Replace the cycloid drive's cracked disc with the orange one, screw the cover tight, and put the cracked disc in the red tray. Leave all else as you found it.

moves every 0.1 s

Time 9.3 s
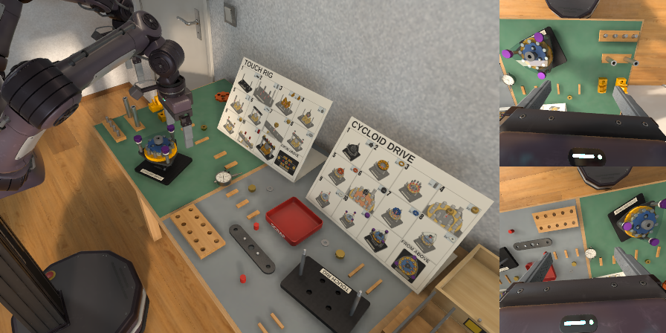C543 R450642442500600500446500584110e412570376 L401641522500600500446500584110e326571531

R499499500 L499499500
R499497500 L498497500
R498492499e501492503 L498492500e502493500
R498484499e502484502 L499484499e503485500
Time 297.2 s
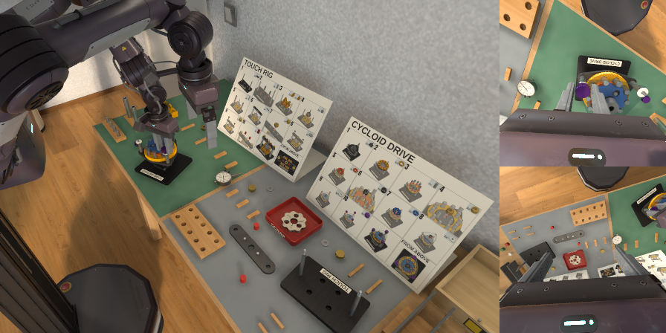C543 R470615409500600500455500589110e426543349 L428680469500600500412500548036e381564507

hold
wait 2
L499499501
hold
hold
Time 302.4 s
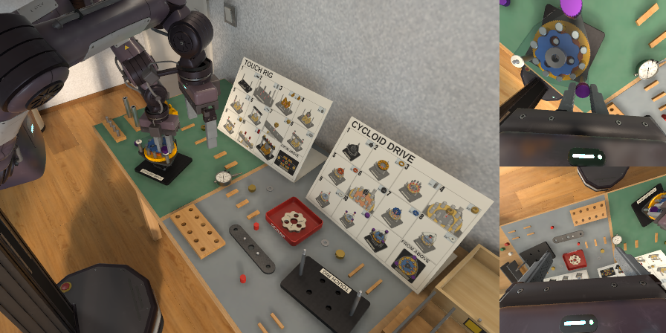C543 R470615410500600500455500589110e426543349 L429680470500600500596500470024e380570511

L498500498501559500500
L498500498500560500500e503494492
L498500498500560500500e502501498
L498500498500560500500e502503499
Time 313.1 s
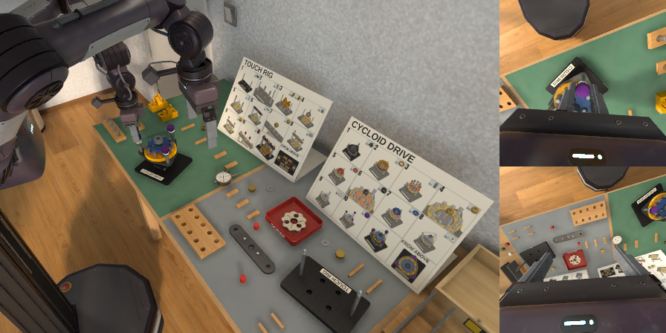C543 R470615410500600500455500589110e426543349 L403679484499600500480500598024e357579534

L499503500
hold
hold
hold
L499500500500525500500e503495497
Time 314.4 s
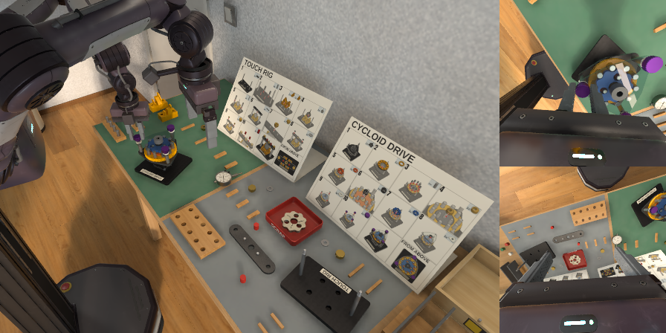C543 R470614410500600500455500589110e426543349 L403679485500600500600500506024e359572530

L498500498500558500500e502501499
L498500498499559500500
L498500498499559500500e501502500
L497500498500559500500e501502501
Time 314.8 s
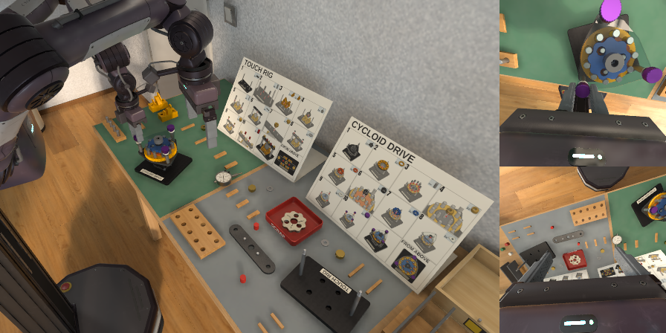C543 R470614410500600500455500589110e426543349 L403679485500600500559500419024e359571530

L497500498500559500500
L497500498500559501500e502502500
L497500499500559501500
L497500499500558501500
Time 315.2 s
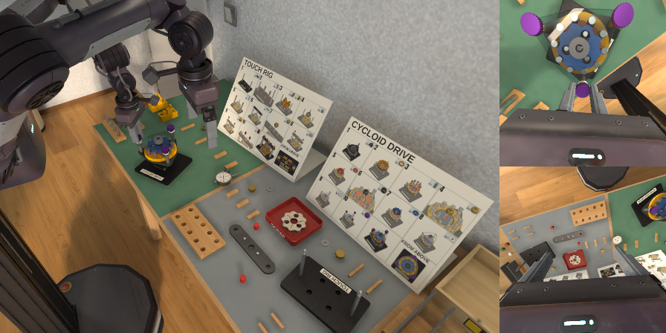C543 R471615410500600500455500589110e426543349 L403679484500600500484500401024e359571530

L497500499500559501500e501503501
L497500499500559501500
L497500499500558501500
L497500500500558501500e501503501
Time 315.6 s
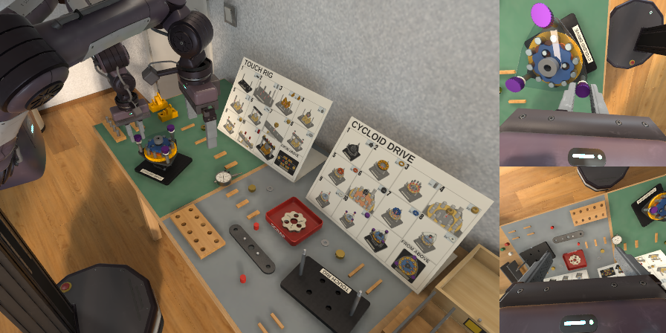C543 R470615410500600500455500589110e426543349 L403680484500600500408500460024e359570529

L497500500500559501500
L497500500500559501500
L497500500500555501514
L498500500500534501507
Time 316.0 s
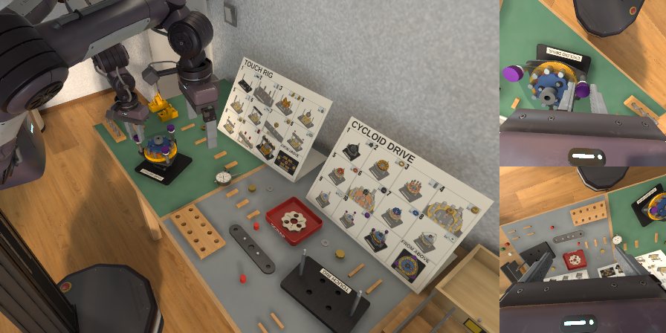C543 R470615410500600500455500589110e426543349 L403680484500600500409500540024e359570529

hold
hold
L499500500500500500500
hold
hold
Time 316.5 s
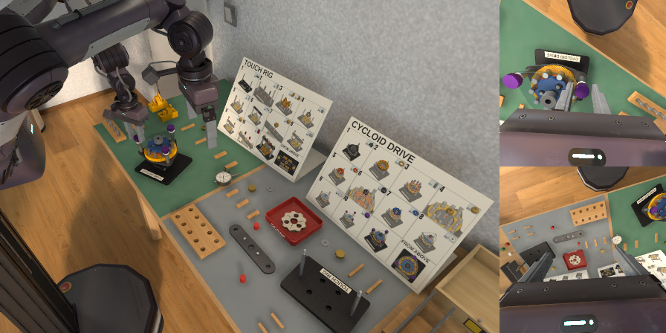C543 R470615410500600500455500589110e426544349 L403680484500600500410500544031e359569529

hold
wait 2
L499499500500475500500
L499499500500450500500e500508503
L499500500500442500500
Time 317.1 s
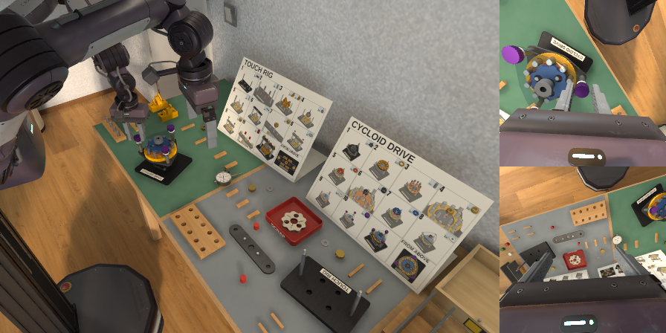C543 R470614410500600500455500589110e426543349 L403680484500600500400500497031e359571530

L499500500501442500500
L499500499500442500500
L500499499500441500500e500508503
L499499500501441500500
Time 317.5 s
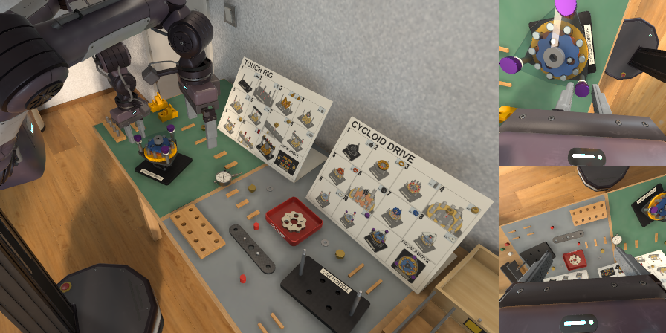C543 R470614410500600500455500589110e426543349 L403680484499600500440499420031e358575532

L499499500501441499500
L499500500500441499500
L499500500500442500500e500508502
L499500500500442500500
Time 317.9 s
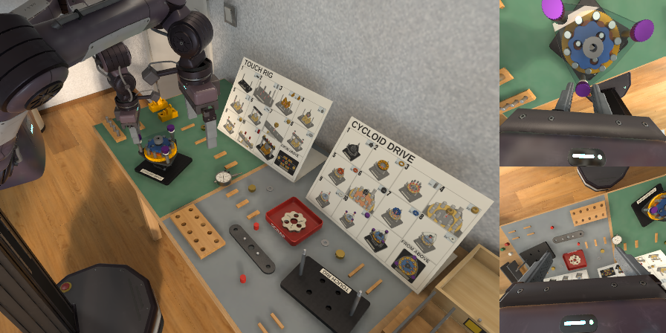C543 R470615410500600500455500589110e426543349 L403680484500600500524500403031e357580533

L499499500500441500500
L499499500500441500500e500506501
L499500500500441500500
L498500499500442500500
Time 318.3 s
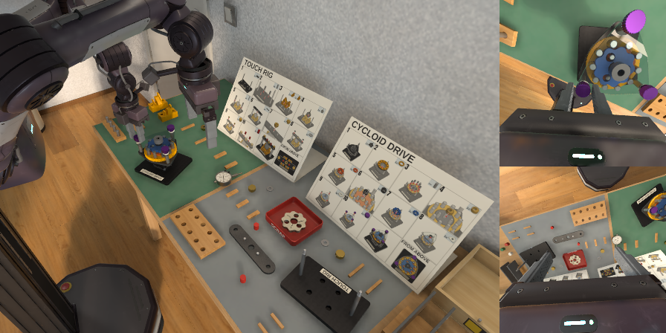C543 R470615410500600500455500589110e426544349 L403680485500600500591500459031e356583535

L498499500501442500500e502498499
L499499499501441500500e504496498
L499499499500441500500e501502500
L499500500500441500500e500504501
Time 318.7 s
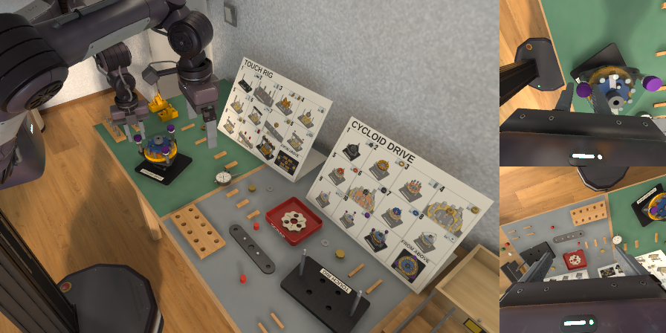C543 R470614410500600500455500589110e426543349 L403680484500600500594500535031e357583535

L499500500500441500500e502496498
L499499499500442500500
L499499499500442500500e501503500
L499500500500441500500
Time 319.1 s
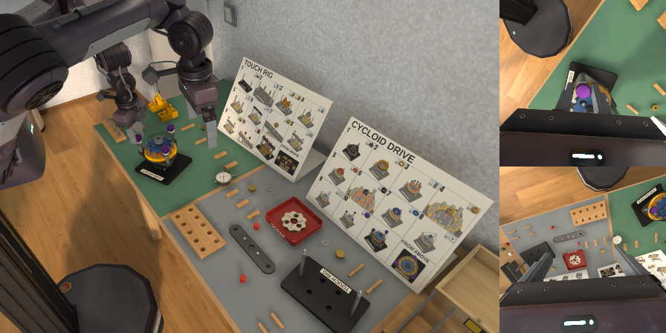C543 R470615410500600500455500589110e426544349 L403680484500600500521500598031e357583535

L499500499500445500469
L498499499500466500500
L499499500
hold
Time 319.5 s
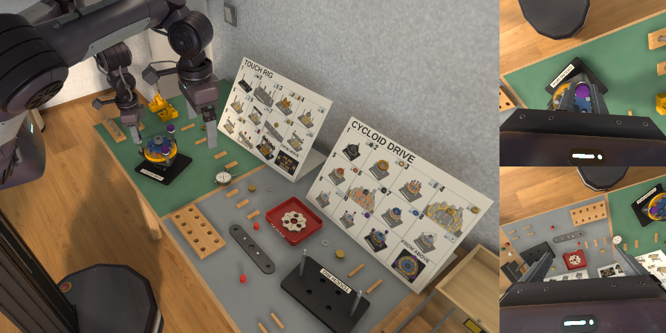C543 R470614410500600500455500589110e426544349 L403680484500600500479500598024e356586535

L499500499500500500500
hold
hold
L499500500500525500500e502494498
L499500500500550500500
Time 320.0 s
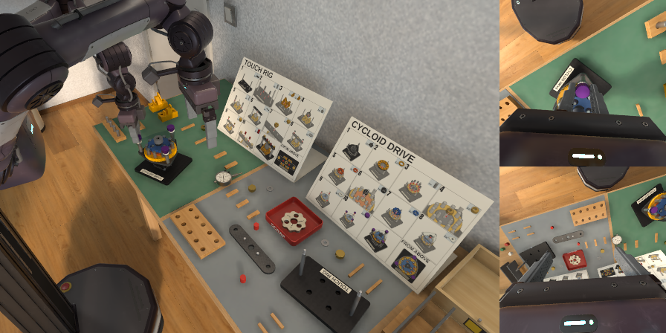C543 R470615410500600500455500589110e426544349 L403680485500600500505500600024e356585535

L499500500500558500500
L499500499500558500500e503493498
L499500499500558500500
L499500499499559500500e503492496
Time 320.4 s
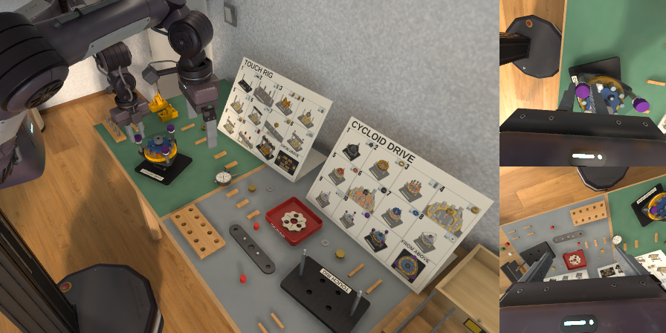C543 R470615410500600500455500589110e426543349 L403680485500600500581500559024e357582534

L499500498499559500500
L499500498500559500500
L498500498500559500500e504492496
L498500498500559500500
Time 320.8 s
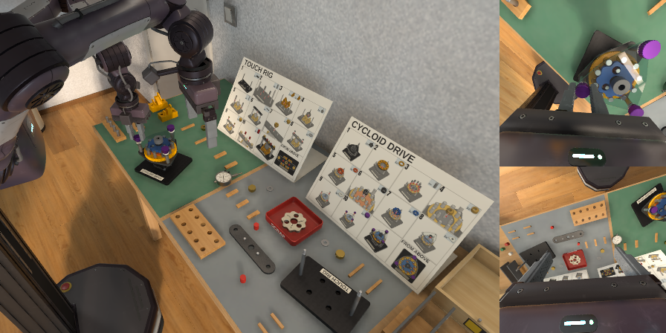C543 R471614410500600500455500589110e426543349 L403680485500600500596500473024e358578533

L498500498500559500500e503492496
L498500498499558500500
L497500498499558501500e503489495
L497500498500559501500
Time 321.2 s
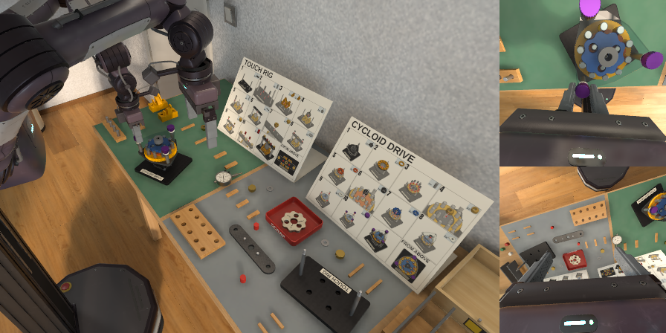C543 R470615410500600500455500589110e426543349 L403680485500600500540500408024e359574531

L497500498500559500500
L497500499500559500500
L497500499500559501500e502501500
L496500499500559501500
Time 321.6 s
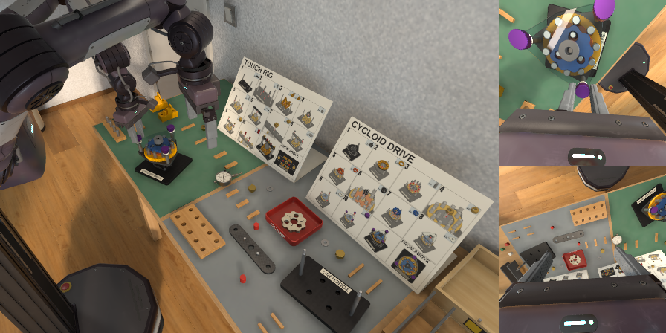C543 R471615409500600500455500589110e426543349 L403680484500600500453500412024e359571530

L496500499500558501500e501502501
L497500500500559501500e501503501
L497500500500559501500
L497500500500558500500e501501500
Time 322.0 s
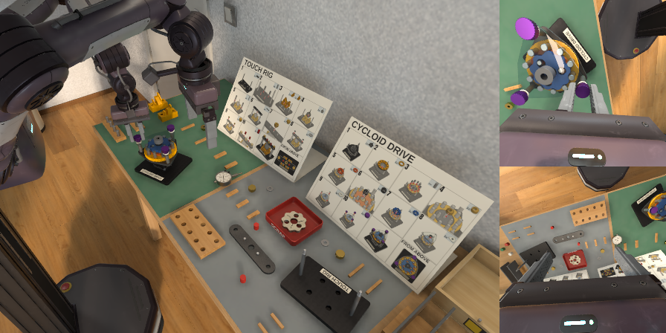C543 R470615409500600500455500589110e426543349 L403680484500600500402500482024e359571530

L497500500500559500500
L497500500500555501515
L498500500500534501507
L498500500500512500500
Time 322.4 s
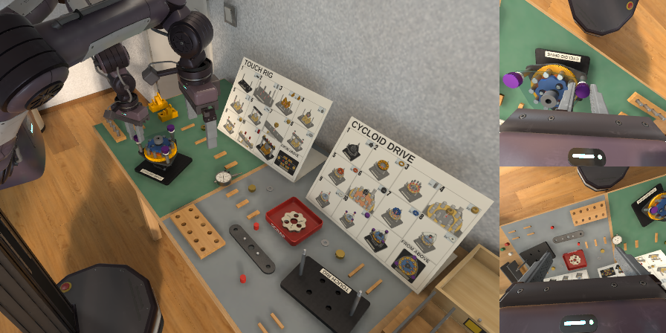C543 R470615409500600500455500589110e426543349 L403680484500600500410500544024e359570529

hold
hold
hold
hold
hold
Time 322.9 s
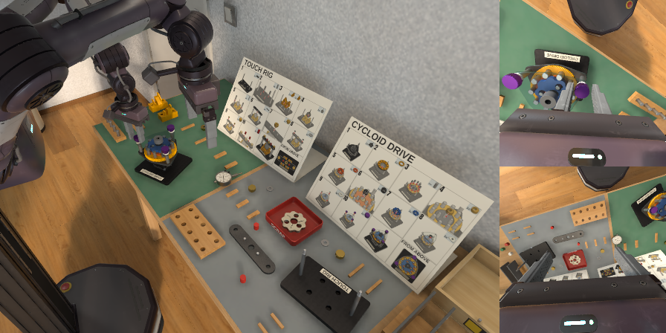C543 R470615410500600500455500589110e426543349 L403680484500600500410500544031e359570529

L499499500500475500500
L499499500500450500500
L499499500500442500500
L499500500500441500500
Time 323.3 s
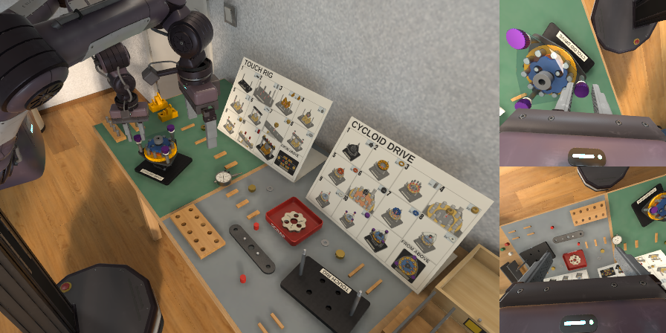C543 R470615410500600500455500589110e426543349 L403680484500600500403499476031e358574531

L500500500501441500500e501507502
L500499500501441500500
L500499499500442500500
L499500500500441500500
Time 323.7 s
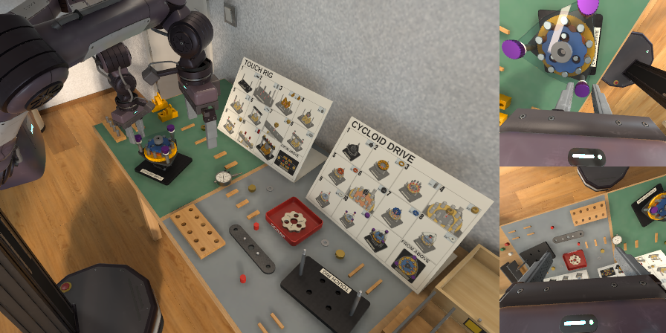C543 R470615409500600500455500589110e426544349 L403680484499600500459499409031e358578533

L499500500500441499500e499509503
L499499500501441500500
L498499500500442500500
L499500500500442500500e499508502
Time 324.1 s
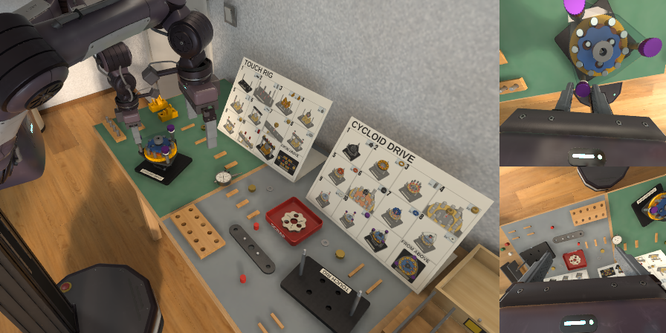C543 R470615410500600500455500589110e426543349 L403680484500600500535500406031e357582534

L499500500500442500500
L499499500501441500500e501506501
L498499499501441500500e502496499
L499499499500441500500
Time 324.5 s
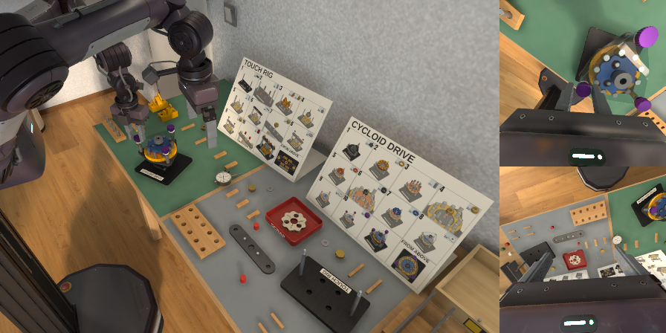C543 R470615410500600500455500589110e426543349 L403680484500600500598500480031e357583534

L499499499500442500500e500504501
L498500500500442500500e501500499
L499500500500442500500e503495497
L499500499500441500500
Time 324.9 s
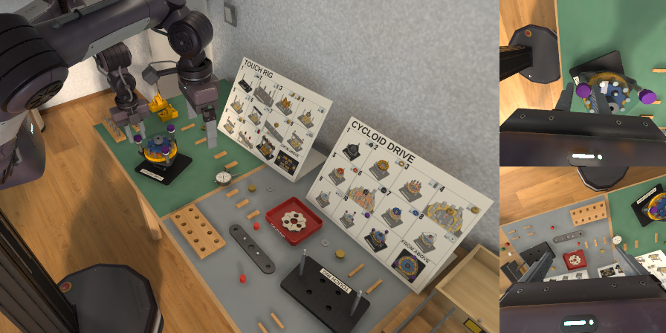C543 R470614410500600500455500589110e426543349 L403680484500600500577500564031e357583534

L499499499500441500500e501504500
L498499500500441500500e502500498
L499499500500441500500e502497498
L499500499500446500469
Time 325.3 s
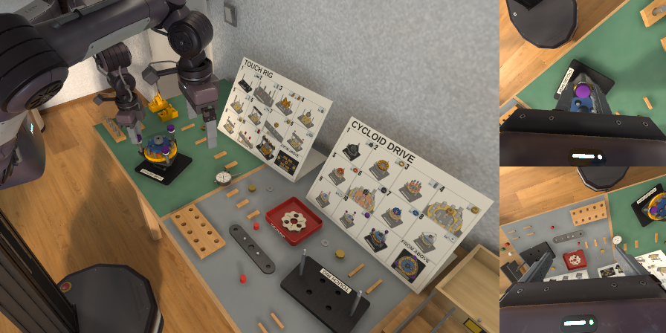C543 R470615410500600500455500589110e426543349 L403680484500600500499500600031e357583534

L499500499500467500500
L499499500500488500500
L499499500
hold
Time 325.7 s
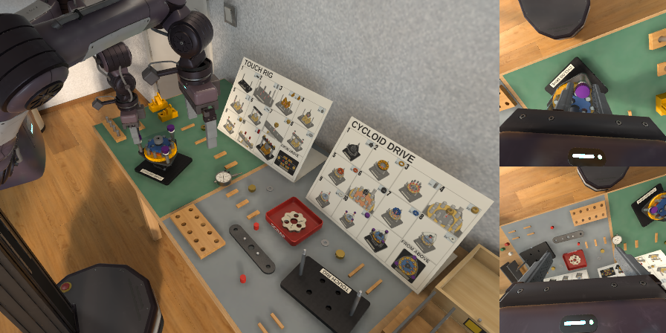C543 R470615410500600500455500589110e426543349 L403680484500600500479500598031e356584535

hold
hold
hold
hold
hold
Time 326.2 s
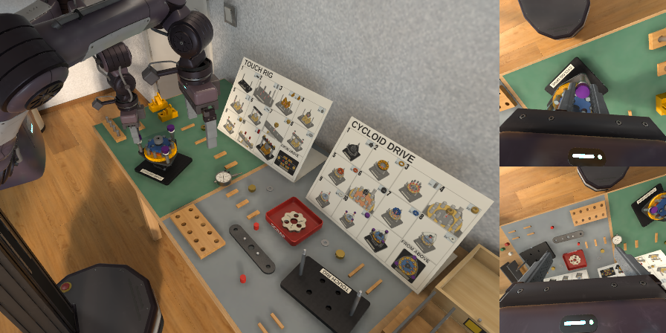C543 R470615410500600500455500589110e426543349 L403680484500600500479500598025e357584535

L499500500500525500500e502494498
L499500500500550500500
L499500500500558500500
L499500499500559500500e503492497
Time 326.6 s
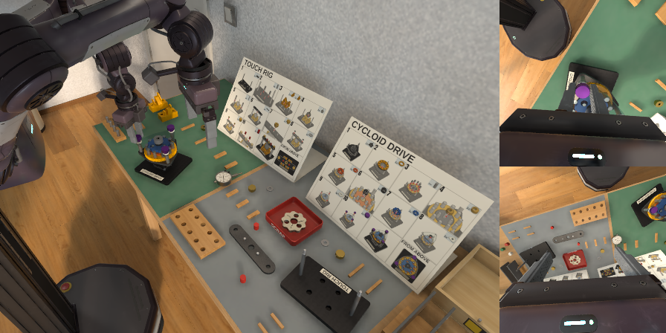C543 R470615410500600500455500589110e426544349 L403680485500600500547500588025e357582534

L499500499500559500500
L499500499500559500500e503492497
L499500498500559500500
L499500498500559500500e504491495
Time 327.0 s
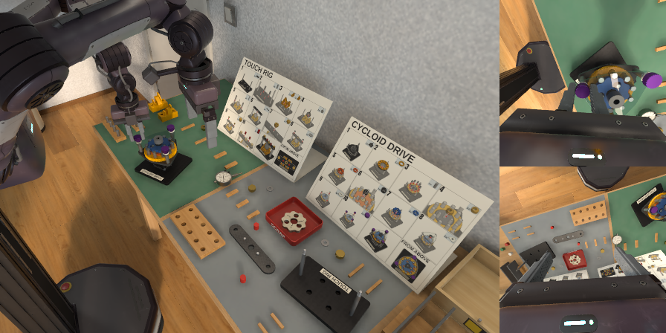C543 R470615410500600500455500589110e426543349 L403680485500600500598500517025e358578533

L498500498500559500500
L498500498500558501500e504492496
L498500498500559501500e505489494
L497500498500559501500
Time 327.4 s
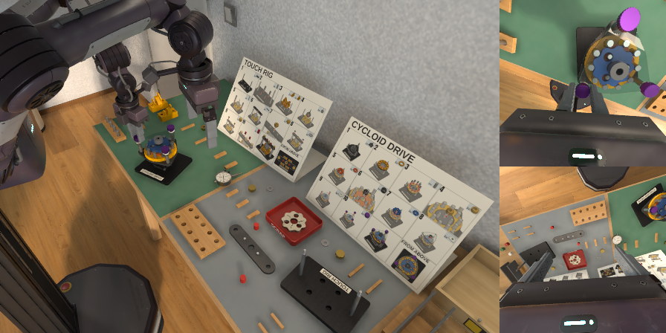C543 R470615410500600500455500589110e426543349 L403680485500600500575500434025e359573531

L497500498500559501500
L497500498500559501500e502500500
L497500498500559501500
L496500499500559501500
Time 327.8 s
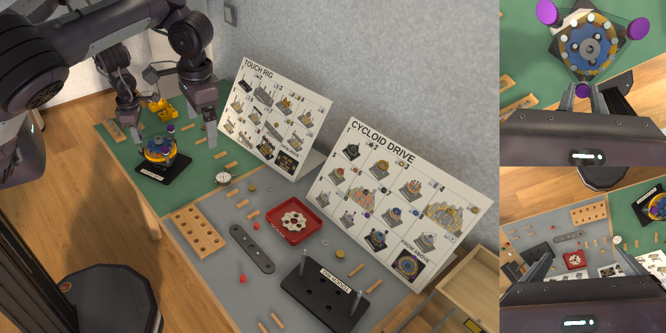C543 R470615410500600500455500589110e426543349 L404680484500600500496500400025e359572530

L496500499500559501500e502502500
L496500499500559501500
L496500499500558500500e502499498
L496500500500558500500e501502500
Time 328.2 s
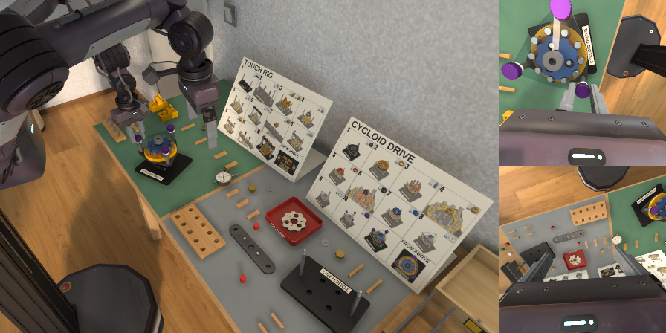C543 R471615409500600500455500589110e426543348 L403680484500600500419500441025e359571530

L497500500500559500500e502499498
L497500500501559500500e502501499
L497500501501559500500e501504501
L497500501500554500514
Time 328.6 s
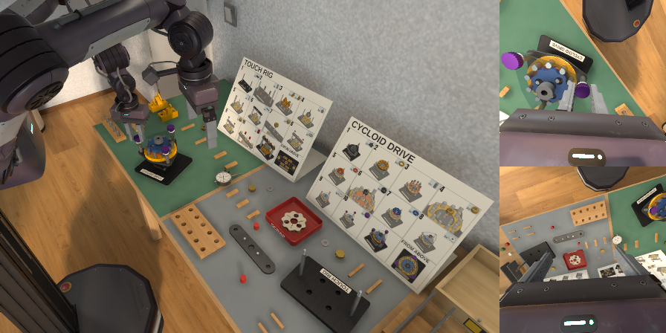C543 R470614409500600500455500589110e426543349 L403680484500600500403500525025e359572530

L498500501500534500506
hold
hold
L499499500
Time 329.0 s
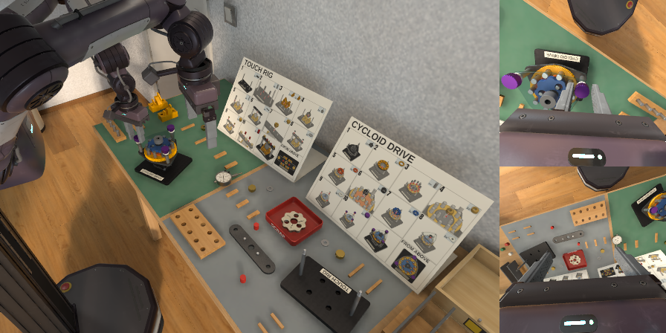C543 R470615410500600500455500589110e426543349 L403680484500600500410500544031e359571530

L499499499500500500500
L499499499
hold
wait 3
L499500500500475500500
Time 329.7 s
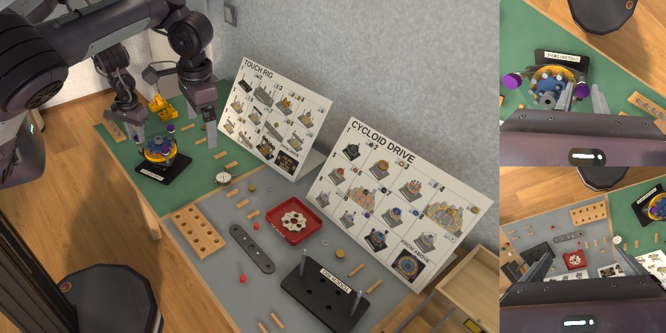C543 R470615410500600500455500589110e426543349 L403680484500600500408500540031e359571529

L499500500500450500500
L499499500500442500500
L500499500500442500500e500509503
L499500500500441500500
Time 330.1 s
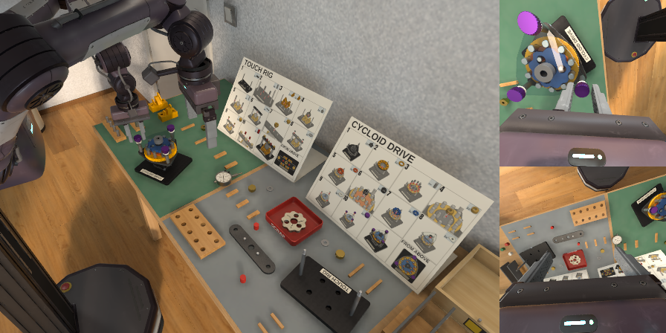C543 R470614410500600500455500589110e426543349 L403680484500600499406500465031e358575532

L499500500501441500500
L499500499501442500500e501508502
L499499500500442500500
L499499500500441500500
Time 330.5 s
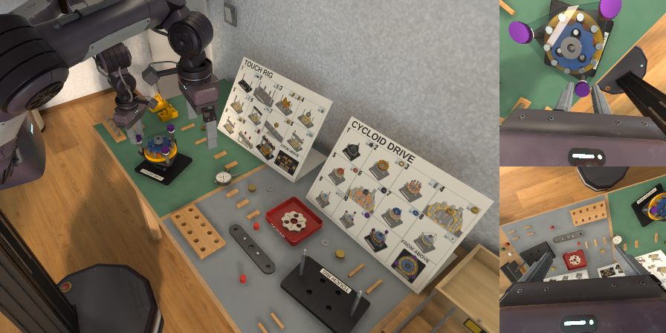C543 R470615410500600500455500589110e426544349 L403680484499600500480500402031e358579533

L499499500500441500500e500508502
L499500500501442500500
L499500500501441500500
L499500499500441500500e499507502
